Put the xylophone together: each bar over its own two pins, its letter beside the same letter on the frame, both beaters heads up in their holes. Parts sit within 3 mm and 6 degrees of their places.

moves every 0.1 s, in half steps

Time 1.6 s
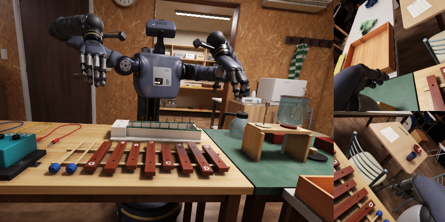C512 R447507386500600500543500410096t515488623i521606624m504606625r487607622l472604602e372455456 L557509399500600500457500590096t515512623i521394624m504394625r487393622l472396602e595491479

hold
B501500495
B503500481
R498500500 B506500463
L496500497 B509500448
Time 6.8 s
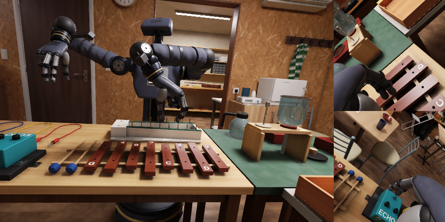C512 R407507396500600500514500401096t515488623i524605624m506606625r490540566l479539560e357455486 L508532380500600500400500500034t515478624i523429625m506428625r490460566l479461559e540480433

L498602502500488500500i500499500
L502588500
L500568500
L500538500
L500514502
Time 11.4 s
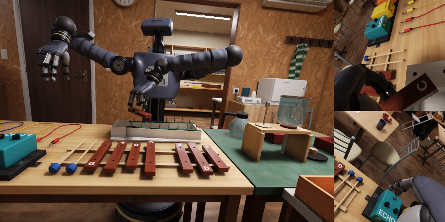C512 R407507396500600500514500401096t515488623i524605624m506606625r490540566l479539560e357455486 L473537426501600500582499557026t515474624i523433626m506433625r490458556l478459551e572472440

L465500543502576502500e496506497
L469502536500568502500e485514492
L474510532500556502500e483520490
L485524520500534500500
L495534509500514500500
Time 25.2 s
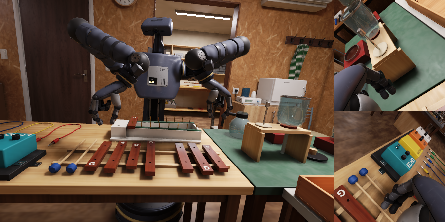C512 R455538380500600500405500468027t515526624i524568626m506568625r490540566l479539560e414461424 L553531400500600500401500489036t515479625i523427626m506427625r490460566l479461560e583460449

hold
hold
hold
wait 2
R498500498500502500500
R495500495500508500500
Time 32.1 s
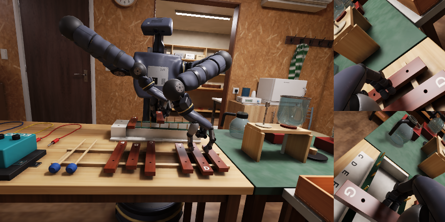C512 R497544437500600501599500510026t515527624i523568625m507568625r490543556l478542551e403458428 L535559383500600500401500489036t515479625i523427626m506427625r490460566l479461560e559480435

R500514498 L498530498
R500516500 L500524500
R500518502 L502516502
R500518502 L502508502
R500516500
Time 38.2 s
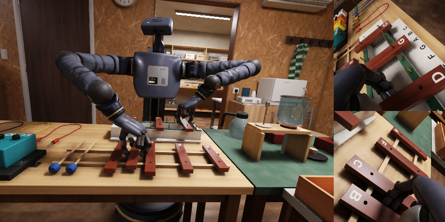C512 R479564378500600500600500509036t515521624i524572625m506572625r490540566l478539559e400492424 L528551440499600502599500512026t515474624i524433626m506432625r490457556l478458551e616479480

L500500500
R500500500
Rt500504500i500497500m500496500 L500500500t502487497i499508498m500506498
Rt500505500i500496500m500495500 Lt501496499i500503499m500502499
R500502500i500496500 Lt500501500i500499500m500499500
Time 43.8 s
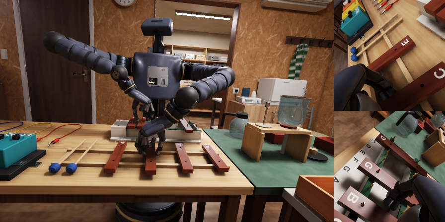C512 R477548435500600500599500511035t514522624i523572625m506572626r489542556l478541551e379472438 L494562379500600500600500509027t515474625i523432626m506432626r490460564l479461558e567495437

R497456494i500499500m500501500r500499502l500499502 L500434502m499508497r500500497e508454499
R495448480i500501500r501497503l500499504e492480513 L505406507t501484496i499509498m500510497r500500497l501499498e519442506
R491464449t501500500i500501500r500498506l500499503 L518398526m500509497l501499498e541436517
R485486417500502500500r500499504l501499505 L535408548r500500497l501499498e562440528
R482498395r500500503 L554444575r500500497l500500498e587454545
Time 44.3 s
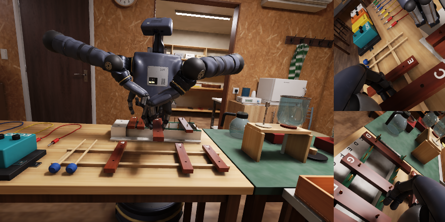C512 R474539421500600500600500510037t515520624i523572625m506573626r490540562l478540556e377470440 L499539387500600499600500509026t515474624i523433625m506433625r490460560l479459554e575481440

R478500382500502500500r500500502l501499504 L569474596502498500500e601464561
R478500378r500500502 L577492607r500499497l500500498e603474573
R478500378498502500500r500500502 L579498609e597488580
R478504380r500500502l500500501 L577502611e593494589
R477514386500502502500r500500502 L577502611502498500500r500499499l500499499e586498598
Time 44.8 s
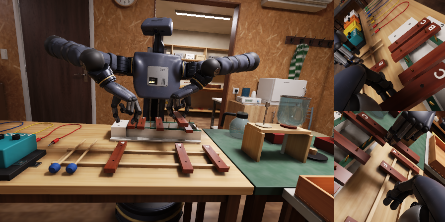C512 R468540388500600500600500509037t515521624i523572625m506573626r490540565l479539559e383476433 L519537416500600500600500510026t515474624i523433625m506433625r490459557l479459552e602474461

R482540412 L577500609e581508606
R488566441498502500500 L577500607e574514615
R494570471 L567504594r499499499e554516604
R497558492 L552510576e540518589
R498532498 L532524546
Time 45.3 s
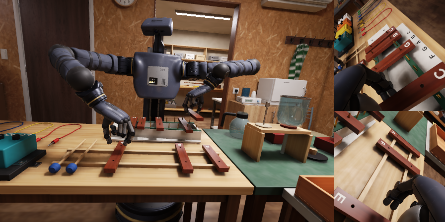C512 R465555377500600500600500508037t515521624i523572625m506573626r490540566l478539560e391486428 L537539440500600500599500511026t515474624i523433625m506433625r490458556l478458551e620478489

L515536520
R500500498 L504526503
R500500500 L500508500
hold
hold
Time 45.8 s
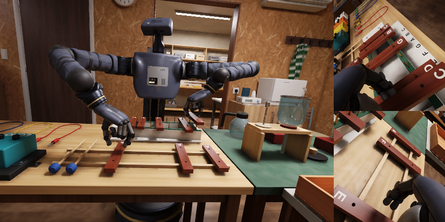C512 R465555377500600500600500508037t515521624i523572625m506573626r490540566l478539560e391486428 L538543442500600501599500511026t515474624i523433625m506433625r490458556l478458551e621480491

R500512500 L500504498502500500500
R500526500 L500508498504502501500
R500532500 L500512498
R500530502 L500512500
R500522502 L500514500
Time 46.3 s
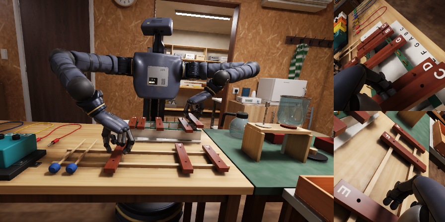C512 R465562377500600500600500508037t515521624i523572625m506573626r490540566l478539560e391490428 L538546441500600503600500510026t515474624i523433625m506433625r490458556l478458551e620481490

R500516500 L500516500
R500508500500502500500 L500514500t500484495l500500499
L500510500
R500500500500500500500 L500506500
hold
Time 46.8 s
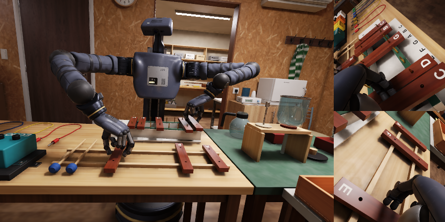C512 R465564377500600500600500507037t515521624i523572625m506573626r490540566l478539560e391491427 L538549441500600502600500510026t514474624i523433625m506433625r490458556l478458551e620482489

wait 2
Rt500505500i500496500m500495500 L500500502t500492498i500504499m500504499
L500502502t500500501i500501500m500501500
R500502502i500496500m500494499 Lt500501500i500498500m500498500
Rt500504500i500496500m500494499 L500498500t500502500i500497500m500497500
Rt500499500i500496500m500499500 L500486500t500503500i500496500m500496500
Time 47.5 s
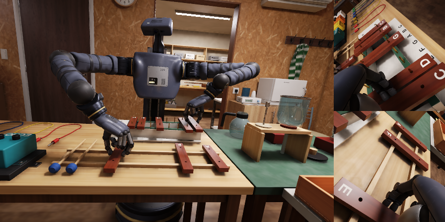C512 R465564377500600500600500507029t515524624i523568625m506568625r490540566l478539560e391491427 L538549441500600502600500510030t515476624i524431625m506431626r490458556l478458551e620482490

R498498500t500501500i500501500 L500472498t500503500m500496500r500501502l500501501
R498484500t500507498i500499499m500498499r500500499l501500499 L497458490i500498500r500501504l500501503
R500466500t501514497i500496499m500495498r500500497l501500497 L493452477l501502506
R502432500t501516496i499493498m500493497e492460503 L485466446r500501506l501500504e482476456
R507404507t501512497i499494499m500494498r500500497l501500497e491444507 L476486414498500500500l501500502e468478428
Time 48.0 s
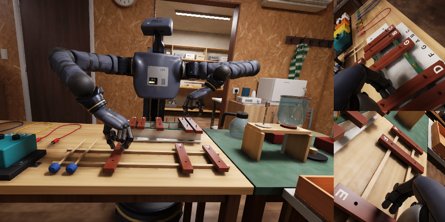C512 R466556377500600500600500507014t516535622i523564624m506563624r490540563l479539557e390487428 L536539435500600502600500510036t514478624i524428625m506427626r490459561l478460555e618478485

R522398527t501507498i499495499m500495499r500500497l501500497e489442510 L469498391r500501505l500500502e454486409
R541412551t499494504i501501502m500499503r500500503l500500503e493448511 L466502381e442496401
R553446566502498500500t499493504i501501502m500500503e501462506 L469500391e444502415
R536482544t499495503i501500501m500498502 L484500440498500500500r500500501l501500502
Rt500503501i500496500m500495500r500501502
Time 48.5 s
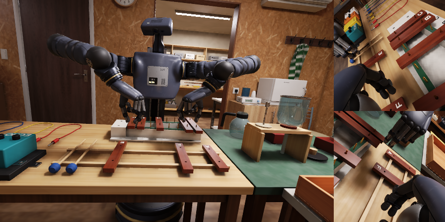C512 R475538388500600500600500508012t515534624i524562625m506560626r490540565l479539559e389475430 L529539409500600502600500509036t514478624i524428625m506427626r490460565l478460558e606477464

Rt500505500i500495500m500494500
Rt500505500i500496500m500494500
Rt500505500i500495500m500495500 Ll500501501
R500500500t500495500i500503500m500506500 L500500500
Rt500486500i500512500m500516500
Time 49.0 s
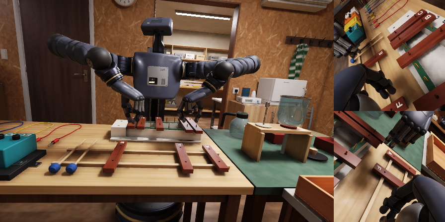C512 R475538389500600501600500508000t515539625i524556625m506553626r490540566l479539560e389475430 L529539409500600501600500510036t514478624i524428625m506427626r490460566l478461559e606477465

Rt500482500i500517500m500520500
hold
hold
hold
hold
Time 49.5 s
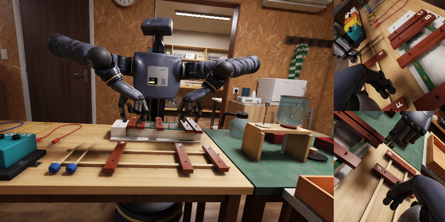C512 R475538389500600501600500508036t515522625i524573625m506573626r490540566l479539560e389475430 L529539409500600501600500510036t514478624i524428625m506427626r490460566l478461560e606477465

hold
R498500498 L500500498
R495500493 L497500492
R488502485 L494500483
R471508467 L488500455
R459520451500502500500 L480500426
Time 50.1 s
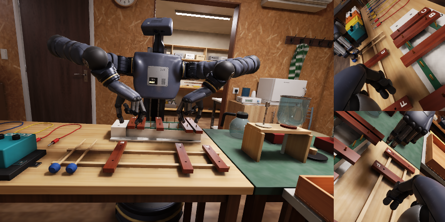C512 R472538385500600500600500508037t515521625i524573625m506573626r490540566l479539560e389477430 L528539404500600501600500509036t514478624i524428625m506427626r490460566l478461560e603478461

R459550451 L473508407e439510439
R469574464498502500500 L473518403498502498500e431514439
R483572482 L478544422e439528450
R495556495 L485566450
R500530500 L497568476
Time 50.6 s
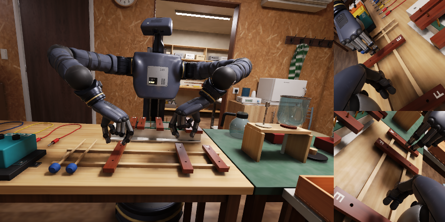C512 R465555377500600500600500506037t515521625i524573625m506573626r490540566l479539560e390486428 L521548383500600501600500509036t514478624i524428625m506427626r490460566l478461560e587485446

R502508500 L501554494
L500530500
hold
hold
L500500502
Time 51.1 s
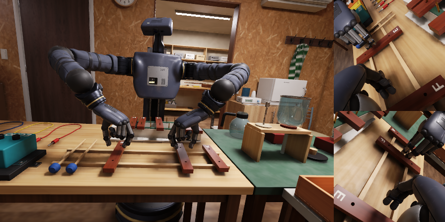C512 R465556377500600500600500506037t515521625i524573625m506573626r490540566l479539560e390487428 L521555382500600500600500509036t514478624i524428625m506427626r490460566l478461560e586489445

R500502502 L502502502
R500512502 L502512502
R498522502502500500500e502508498 L500524502498498500500
R498528502e505506495 L500530500
R500530502e506510497 L502530500
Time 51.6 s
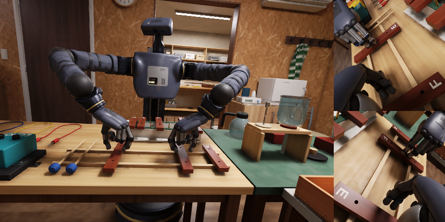C512 R465560377500600501600500506037t515521625i524573625m506573626r490540566l479539560e390488428 L521560382500600500600500510036t514478624i524428625m506427626r490460566l478461560e586491446

R500524502 L500524500
R500516500 L500516500
R500508500
hold
hold
R500500500t500505500i500496500m500495500
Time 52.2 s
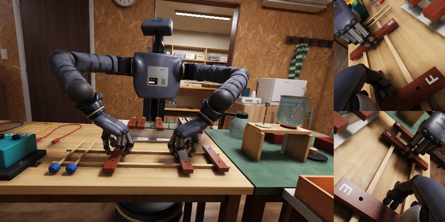C512 R465564377500600500600500506037t515521625i524573625m506573626r490540566l479539560e391491428 L522564382500600500600500510036t514478624i524428625m506427626r490460566l478461560e586494446

R500502500t500506500i500495500m500494500
Rt500506500i500495500m500494500
Rt500502500i500495500
Rt500504499i500498500m500498499
R500498500t500510497i500496499m500495498r500500498l500500498
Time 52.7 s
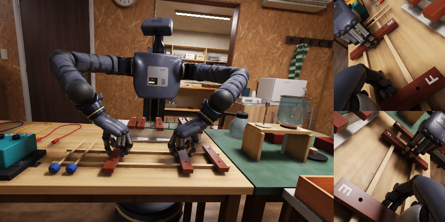C512 R465564377500600500600500506028t515525625i524568626m506568626r490540566l479539560e391491428 L522564382500600500600500510036t514478624i524428625m506427626r490460566l478461560e586494446

R500490500t501517495i499494498m500493497r500500497l500500497
R500472500t501517495i499493498m500492497l501500497
R500442502i499492498m499491497r500500497l501501497
R503414506t501516496r500500497e489456508
R514402516l500500498e489446510
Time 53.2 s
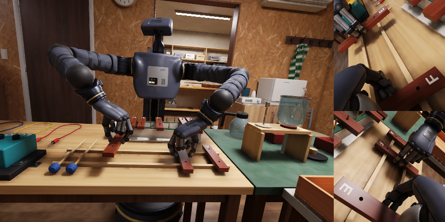C512 R465550378500600500600500506026t515527624i524568625m506568626r490540562l479540555e389485429 L522564382500600500600500510036t514478624i524428625m506427626r490460566l478461560e586494446

R529408534500498500500r500500497l500500498e493448509
R550434558e499458506
R567464578r500500497l500501498e503468504
R577486591502498500500e512470498
R579496594e525466493
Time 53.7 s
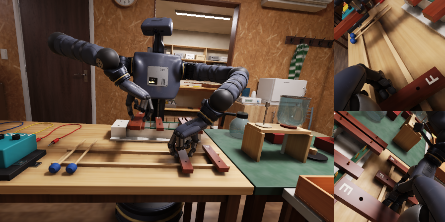C512 R482537397500600501600500508026t515527624i524568625m506568626r490540558l479541553e390474430 L522564382500600500600500510036t514478624i524428625m506427626r490460566l478461560e586494446

R581498596500498500500r500501498l500501498
R581498594500498500500
R581500594500498498500e556464484
R581500596502498498500r499502499e569452487
R579498594e584444491
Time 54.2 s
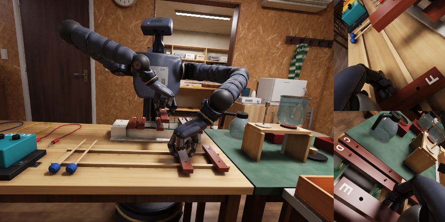C512 R504537423500600501600500510026t515526624i524568625m506567626r490542556l478541551e404463426 L522564382500600500600500510036t514478624i524428625m506427626r490460566l478461560e586494445

R577500591500498500500e593442498
R565504578e589450502
R548510560e575460506
R529522534e553480503
R512532515502498498500e532504496
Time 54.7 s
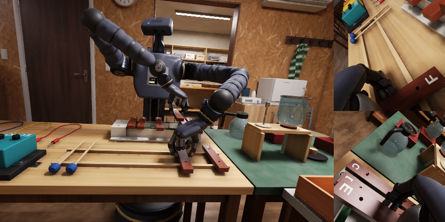C512 R517541439500600500599500511026t515527624i524568625m506567626r490543556l478541551e426451427 L522564382500600500600500510036t514478624i524428625m506427626r490460566l478461560e586494445

R503524504e511510494
R498508500500500500500e502506498
hold
hold
R500502500
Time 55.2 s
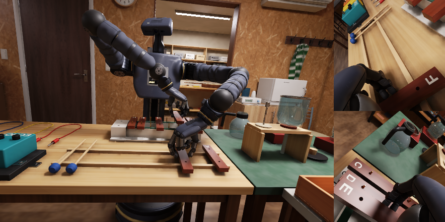C512 R517543439500600501599500511026t515527624i524568625m506567626r490543556l478541551e427452426 L522564382500600500600500510036t514478624i524428625m506427626r490460566l478461560e586494445

R500508500502500498500
R500512500
R498514500e499512494
R498516500e499518492
R500516500e501518492
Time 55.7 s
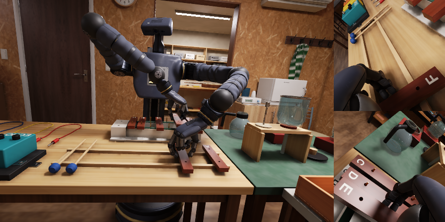C512 R517547439501600502599499511026t515527624i524568625m506567626r490543556l478541551e427455424 L522564382500600500600500510036t514478624i524428625m506427626r490460566l478461560e586494446

R500514500e499518492
R500512502e497518492
Re497512496
hold
hold
hold
